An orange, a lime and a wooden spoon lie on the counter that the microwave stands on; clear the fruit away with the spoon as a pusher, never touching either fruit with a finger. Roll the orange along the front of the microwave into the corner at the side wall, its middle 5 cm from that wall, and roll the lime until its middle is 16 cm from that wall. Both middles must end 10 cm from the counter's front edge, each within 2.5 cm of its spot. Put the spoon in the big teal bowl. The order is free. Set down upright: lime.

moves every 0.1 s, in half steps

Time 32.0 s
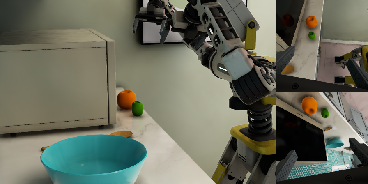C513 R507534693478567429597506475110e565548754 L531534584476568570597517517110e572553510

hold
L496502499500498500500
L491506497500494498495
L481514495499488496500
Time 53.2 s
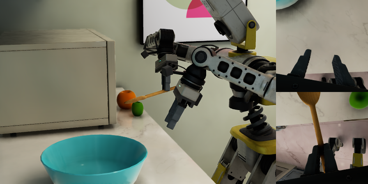C513 R523584624498590457466540585010e515551718 L519587531455589499496500600046e604563500

R500500498500500500500
R500500500
R499500504
R498500514498504498500
R494500529493506497500
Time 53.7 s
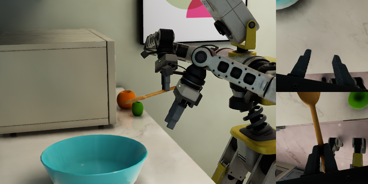C513 R523584625498590456467541585010e516551719 L519587531455589499496500600046e604562500

R491498548489510496500
R487498561485512496500
R486498567483512495500
R484500569485512494500
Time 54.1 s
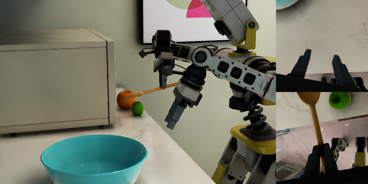C513 R521583637497585447475551583010e527557735 L519587531455589499496500600046e604562500

R484502569487512496500
R485508563491508497500
R488516552496504499500
R490522540
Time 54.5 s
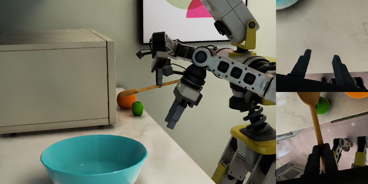C513 R518585651496581441481557580010e544561748 L519587531455589499496500600046e604562500

R492530526
R496536513
R497536505
R499534504
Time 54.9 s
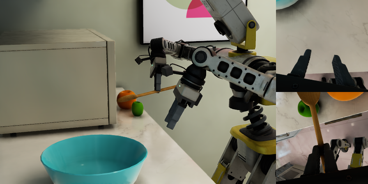C513 R516592655496581442482557580010e549562751 L519587531455589499496500600046e604562500

R499532504
R500530502502500502500
R502526502506502501500
R504518501510506500500
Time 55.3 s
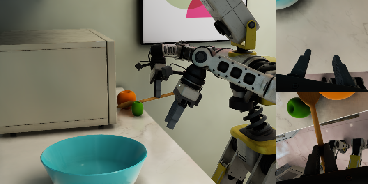C513 R516599655495582443482555581010e550563751 L519587531455589499496500600046e604562500

R510512497518508499500
R512508496524510500500
R506504501527508502500
R502502512525506504500
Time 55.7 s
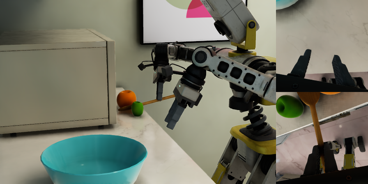C513 R518601655492590458487541590010e542563747 L519587531455589498496500600046e604562500

R496502525517502504500
R491504536511500504500
R489506546507502505500
R487506548505502505500
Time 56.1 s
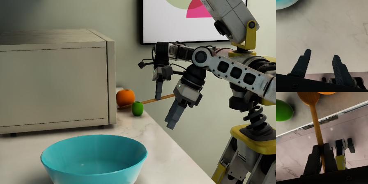C513 R517602662489594467487532594010e545563748 L519587531455589499496500600046e604562500

R486504551503502506500
R486504551503502506500
R485504549
R485504547
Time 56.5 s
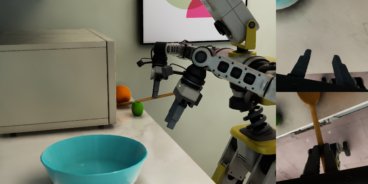C513 R514603673485594468487530595010e556562753 L519587531455589499496500600046e604562500

R483502549500500502500
R483502549
R483500549
R483500549502500500500e529502508
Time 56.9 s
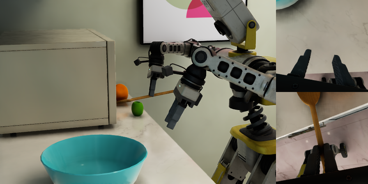C513 R510603683484594468486530595010e565561755 L519587531455589499496500600046e604563500

R483500549e527506504 Le502492498
R483500547
R481498547
R483500545
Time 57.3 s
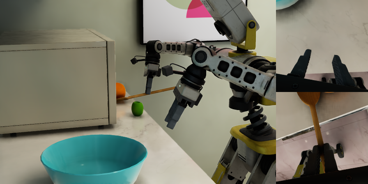C513 R506603694485594469486529595010e570561756 L519587531455589498496500600046e604562500

R486498539
R490498530
R493500519
R496500511
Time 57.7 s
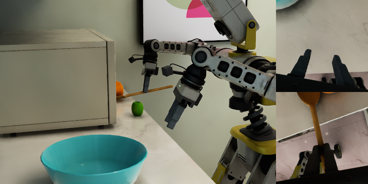C513 R504603700485594469486529595010e572561757 L519587531455589499496500600046e604562500

R497500505
hold
R500500500
hold
R502500500500500502500
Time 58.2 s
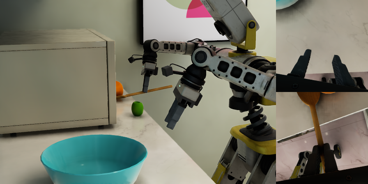C513 R504603701485594469487529595010e573561757 L519587531455589499496500600046e604562500

R504498499505498503500
R504498501509496503500
R505498505512494502500
R500500514512494502500
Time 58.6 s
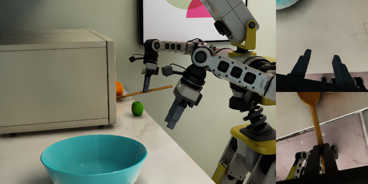C513 R505603701484595473484525596010e572561757 L519587531455589499496500600046e604562500

R494500525509496503500
R487500536506498501500
R484500543
R483500545
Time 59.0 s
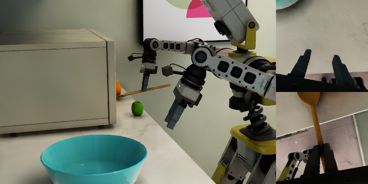C513 R502603709484596478481518596010e573561757 L519587531455589499496500600046e604562500

R481500547
R481500549502502502500
R481500549
R481500549
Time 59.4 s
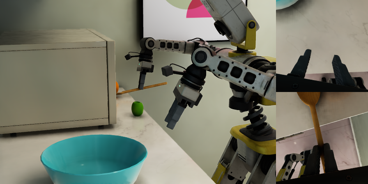C513 R498603719483596479481518597010e574560757 L519587531455589499496500600046e604562500

R481500547e494508501
R481500547
R481500547
R483500545504500501500
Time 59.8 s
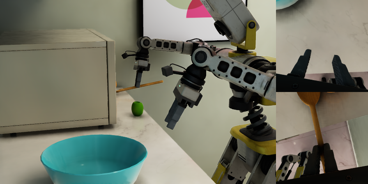C513 R495603728483596479481518597010e573561757 L519587531455589499496500600046e604562500

R484498541506500501500
R485498535508500501500
R488498528510502500500
R491498524512502500500
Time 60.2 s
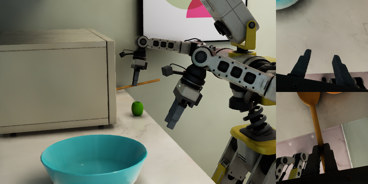C513 R491603737483597485482512598010e571561756 L519587531455589498496500600046e604562500

R493498517510500500500
R496498511508498501500
R498496500506500501500
R503496493
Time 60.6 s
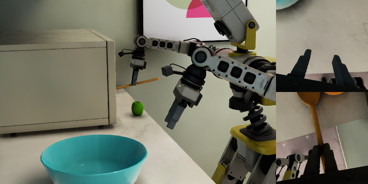C513 R490603740483598490481506598010e570561756 L519587531455589498496500600046e604562500

R504498489
R503498493
R501498496
hold
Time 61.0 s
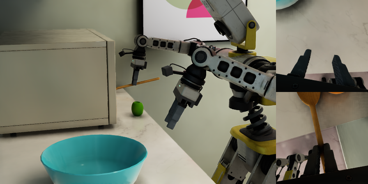C513 R491602738483598491482505598010e570561756 L519587531455589499496500600046e604562500

hold
R500500500
R502500498
R506498489
R512496474498500500500
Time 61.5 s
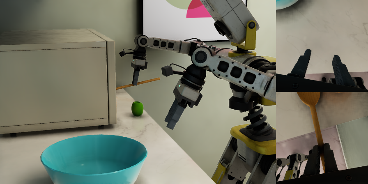C513 R492602736483598491482506598010e571561756 L519587531455589498496500600046e604562500

R519492455494502501500
R527488437492504501500
R531486422492504501500
R533486410490504502500
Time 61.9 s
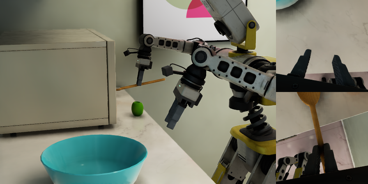C513 R497600724482597487484510598010e573561757 L519587531455589498496500600046e604562500

R534484404490506502500
R534484402492506499500
R533484400492504499500
R531482400491504497500
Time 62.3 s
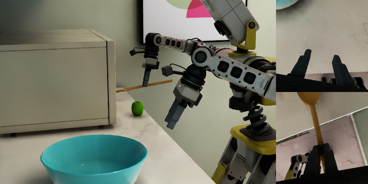C513 R505596700480596482488516598010e570561756 L519587531455589498496500600046e604562500

R532478402491504497500
R532472404494504499500
R532468404494504499500
R532464404493504497500e414494469
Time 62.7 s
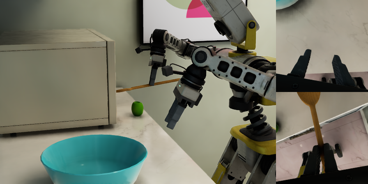C513 R512590680481596478491521597010e556561753 L519587531455589498496500600046e604562500

R532460406493504495500e408484457
R532460406493504495500e405476446
R534464406495504497500e405470436
R536472403495504497500
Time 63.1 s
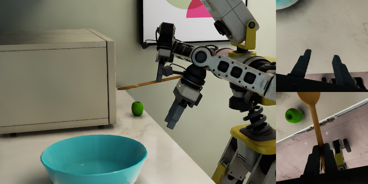C513 R519582659483595475495524597010e535556742 L519587531455589498496500600046e604562500

R538480405495506495500
R542486405495506495500
R544490404497504494500
R544494406497504494500
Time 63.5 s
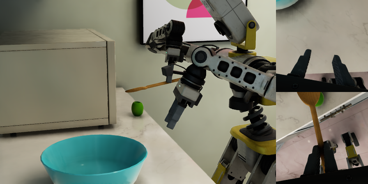C513 R528579638486596474499526597010e518548722 L519587531455589498496500600046e604562500

R543500412497504494500
R541506425497502496500
R537508440497502496500
R530510457499502496500e490482447
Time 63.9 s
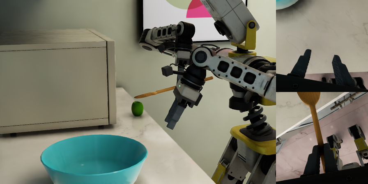C513 R537580623488596474502527596010e511543702 L519587531455589498496500600046e604562500

R520508473
R512506486500500498500
hold
hold
